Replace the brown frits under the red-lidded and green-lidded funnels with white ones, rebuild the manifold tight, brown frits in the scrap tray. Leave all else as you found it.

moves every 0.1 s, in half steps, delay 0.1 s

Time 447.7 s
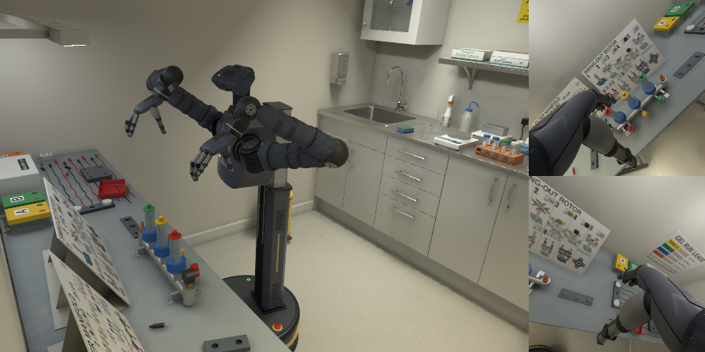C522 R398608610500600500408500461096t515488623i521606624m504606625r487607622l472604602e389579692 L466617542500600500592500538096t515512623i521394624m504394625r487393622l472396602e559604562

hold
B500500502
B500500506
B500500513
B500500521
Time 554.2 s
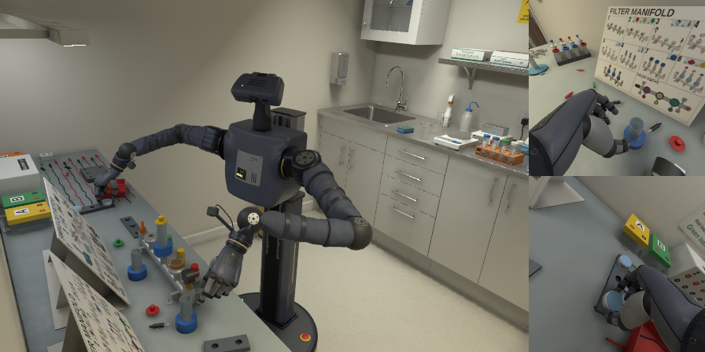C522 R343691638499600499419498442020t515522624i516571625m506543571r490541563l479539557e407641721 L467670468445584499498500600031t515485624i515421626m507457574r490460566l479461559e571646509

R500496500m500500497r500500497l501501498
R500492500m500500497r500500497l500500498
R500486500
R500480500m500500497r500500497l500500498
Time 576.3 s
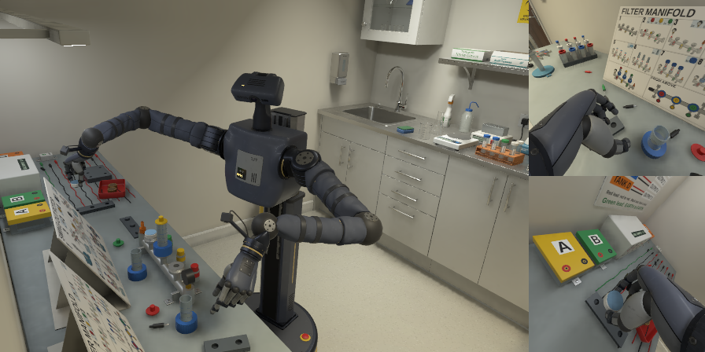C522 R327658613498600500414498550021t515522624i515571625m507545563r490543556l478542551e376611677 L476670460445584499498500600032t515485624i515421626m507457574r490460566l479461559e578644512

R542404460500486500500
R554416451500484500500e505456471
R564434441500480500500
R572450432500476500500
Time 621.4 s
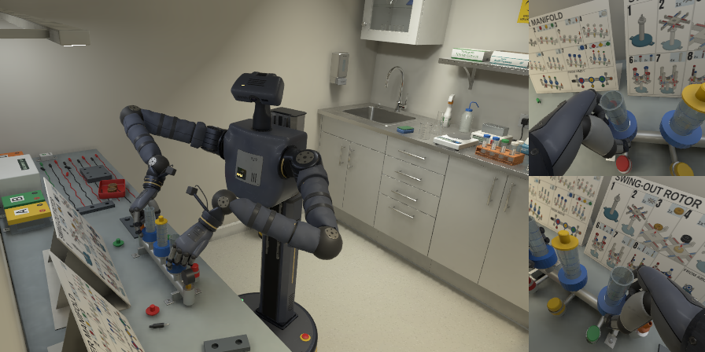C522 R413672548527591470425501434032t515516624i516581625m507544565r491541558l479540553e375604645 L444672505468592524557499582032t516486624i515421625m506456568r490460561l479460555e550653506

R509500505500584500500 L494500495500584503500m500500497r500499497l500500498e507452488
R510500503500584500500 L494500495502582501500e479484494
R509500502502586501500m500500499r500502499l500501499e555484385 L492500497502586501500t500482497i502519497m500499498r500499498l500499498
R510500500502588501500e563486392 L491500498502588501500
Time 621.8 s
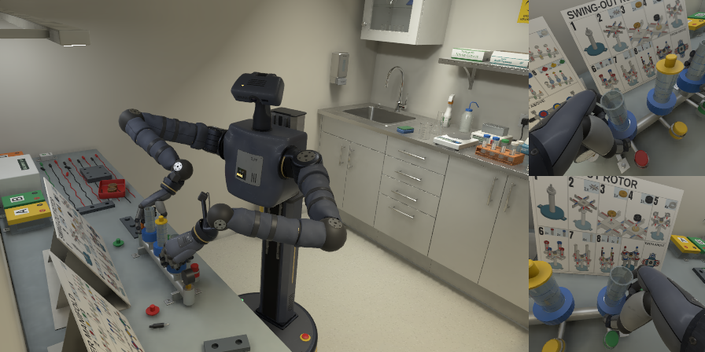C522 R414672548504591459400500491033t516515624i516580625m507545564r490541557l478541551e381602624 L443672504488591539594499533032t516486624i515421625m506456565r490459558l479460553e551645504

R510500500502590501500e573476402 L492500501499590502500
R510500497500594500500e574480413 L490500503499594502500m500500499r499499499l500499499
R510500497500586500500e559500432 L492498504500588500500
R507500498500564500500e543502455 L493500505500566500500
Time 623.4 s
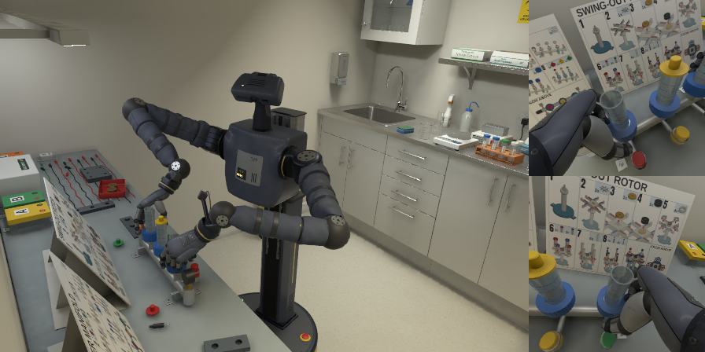C522 R414672549513592462406500466043t515507625i516586625m507543572r490540564l479540557e384592626 L444672505478592534583500555044t515494624i515413625m506456573r490460564l478460557e554643504

R491500495501416498500r500500502l500500502 L505500507500416500500m500500501r500500502e464572517
R491500495501418498500e492494562 L503498505500416500500l501500501
R493500492500424497500t500504500i500495500e505478532 L502500504500422500500t500495500i500505500l501500502
R495498491498438499500t500509500e508478509 L502500504500436500500
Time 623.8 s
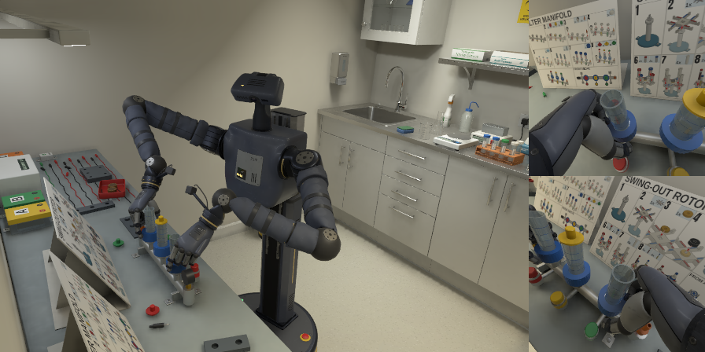C522 R413673549533592478443501418042t515507625i515586625m507543574r490540566l478540559e379594644 L444672506462591515536500593043t515493624i515414625m506456574r490460566l479460559e549655507

R496496492497458500500t501500500i500498500e511478496 L502500504501454498500t500496500i501505500
R498496496497478500500t500502500i501495500m500500499r500500499l501500499e509486492 L500500503500476497500t500496500i501505500
Rt500507499i501489499m500500497r500500497l500500497 Li500504500
Rt501517498i502482498m500500497l501500497 Lt500501500i500501500
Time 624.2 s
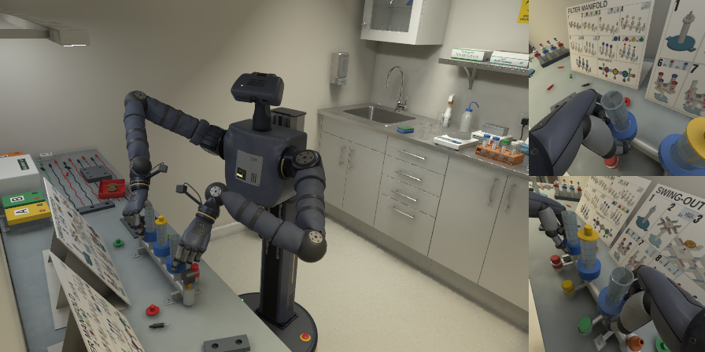C522 R412672547538591486467500406036t515512625i515582625m507543573r490540566l479540559e381589644 L444672506459591503509500600035t515488624i515420625m506456574r490460566l479461560e539657507

Rm500500497r500500497 Lt500493500i500507500m500500499r500500499l500500499
R503500502503506500500t501517497i502481497m500500497r500500497l501501498 L500500500500506500500t501486499i501513499m500500497r500500497l500500497
R503502505503522500500m500500497r500500497l500500498e487526510 L501500498500522500500t501482498i501517498
R505502507500536500500t502516498m500500497r500500497l500500498e475550519 L501502496502538501500i502516497m500500497r500500497l501500497
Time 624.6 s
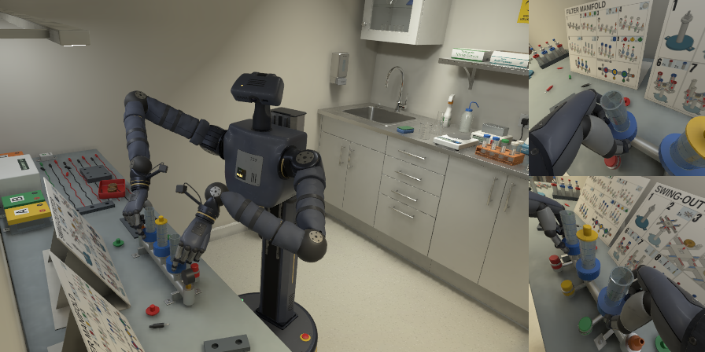C522 R412672548538592486464501407032t514515624i515580625m507543569r490540561l479540555e381589644 L444672506460591505513500599033t515487625i515421626m506456572r490460564l479460558e539656507

R505502507500558500500m500500497r500500497l500500498e470572509 L499502494503558500500t501481497i502518497m500500497r500500497
R507502508500576500500e480566477 L498502493501576498500m500500497r500500497l501499498
R507500508499588502500m500500497r500501498l500501498e499530440 L495502493500586500500t500482497m500500497r500500497l500500498
R509500505499592502500e519498405 L495502493502590501500
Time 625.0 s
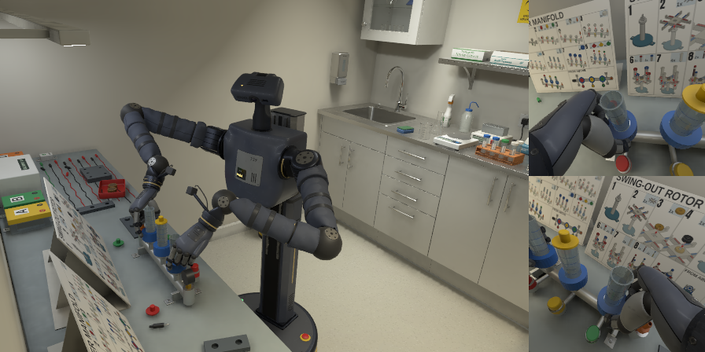C522 R413672548528591471426501433031t515516624i516581625m507543565r491540558l479540553e376601645 L444672505468592523556499583032t516486624i515421625m506456568r490460561l479460555e550654506

R510500503500594500500e534490386 L494502495502592501500i502519497m500500497r500499497l500500498
R510500503500594500500t503515498i501480497m500502499r499501499l500501499e546490381 L491500495502592501500e464502497
R510500503502590501500e558484385 L491500498502590501500m500500497r500499498l500499498
R509500502500584503500t507515498r499501499e561490398 L492500501502584501500
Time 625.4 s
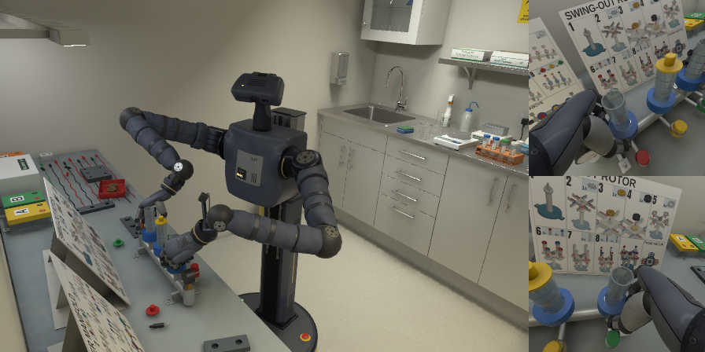C522 R414672548503591460400501493032t511516624i517581625m507544563r490541557l478542551e382600623 L443672504488591539595499530032t517486624i514422625m506456565r490459558l479460553e549652506

R509500502500572503500t510515498r500501499e551502420 L493500505500572500500t496484498i504517498m500499498r500499498
R507502501500556500500e540502443 L493500509500556500500t495486498i504516498l500499499
R504500498500536500500t513515499i500481497r500501499 L496500512500536500500t493488498i504515498r500499499
Lt494489498i503513498r499499499
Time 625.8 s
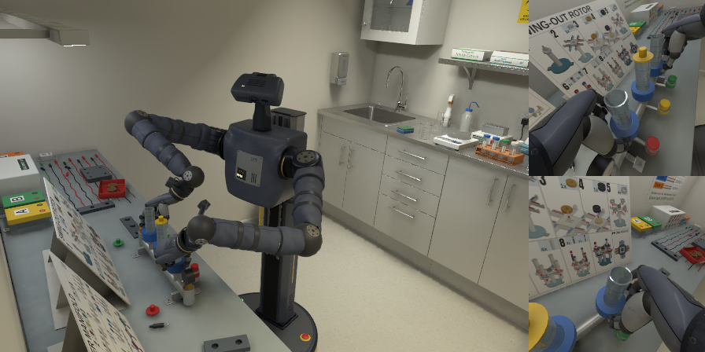C522 R415672549485592463407500538030t507518623i517580625m507545563r490542556l478542551e392599607 L442672503505591541599500486030t516484624i513422625m506455563r490458556l478459551e535651505

R501500498499506502500t517513499i499482497 L502500514t497493499i503510499
Ri498483497r500501500 Lt497495499i503508500r500499500
Rt515511499i498484498 Lt498496500i503507500m500500501
Rt507506500i500492499 Lt500497500i502504500
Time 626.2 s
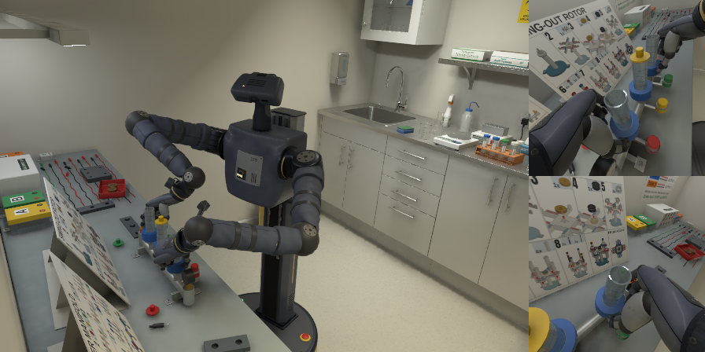C522 R415672549484592464409500540029t510518624i514579625m507545563r490543556l478542551e393599606 L442672503506591540599501483031t513485624i513421625m506455563r490457556l478458551e533650505

Rt497500500i502502501r500499500 Lt502499500i500502499m500500499r499500500
Rt497499500i502503501 Lt503500500i499500499m500500499
Rt499497500i502504500 Lt503502500i500499500
Rt500496500i502504500 Lt502503500i500498500
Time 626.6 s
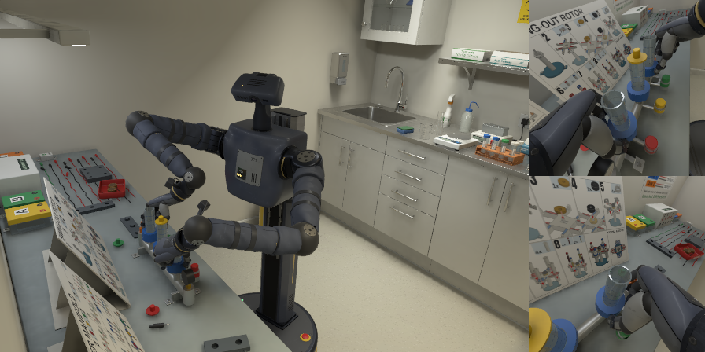C522 R415672549483592464409500541032t507516624i515582626m507545563r490542556l478542551e393599605 L442672504507591541598501481034t513486624i513419624m506455563r489457556l478458551e533650505

Rt503490500i501507500m500499503r500499502l500499501 Lt502508500i501494500m500501503r500501502l500501501
R502490504t505488501i500508500m500499506r500497503l500500503e505482504 L500490497t501510500i501489500m500501507r501503504l500500503
R506474512t506491501i499505500m500500506r500499506l500499503e513458510 L499474489i501492500m500501508r501502506l501501503
R505460522m500500506l501498506e511448522 L493464477498498499500i501497500m500500506r500500504l501502505
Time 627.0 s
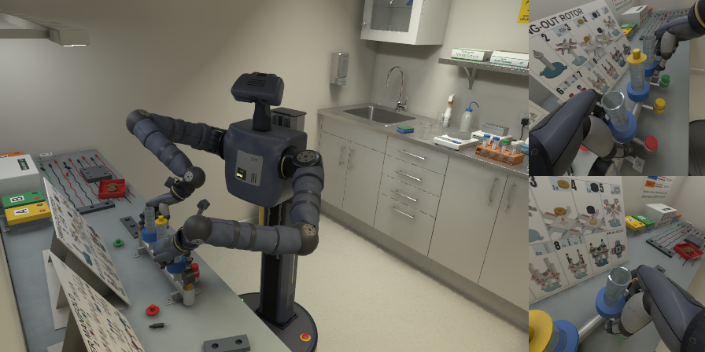C522 R415671549483591463409500542047t511505624i516590626m507544567r490540559l478541553e394598605 L442671504508591540598500481047t515495624i514410625m506456568r490459559l478459553e532650505

R504454534501496498500t503499500m499499505r500500503e500458533 L489466466496496499500m500500505r500500503l501502504
R491462554504488498500t502508500i499493500m499499505r500500504l501499504 L479490450489488501500t500489500i500511500r500500504l501501505
R469478578508480496500t501510500i499490500r500500504 L467528435482478501500t500487500i500515500
R441492584514470496500t501510500i500491500m500500501 L460558428477472500500t500488500i500514500l500500502
